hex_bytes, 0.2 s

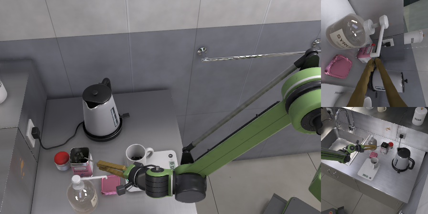R -194 998 575, -78 41 47, -35 -91 21, 1. Camera 1145, 1 76 65, 100 -2 0

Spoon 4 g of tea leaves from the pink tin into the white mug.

80981D7706D27ED806FFF
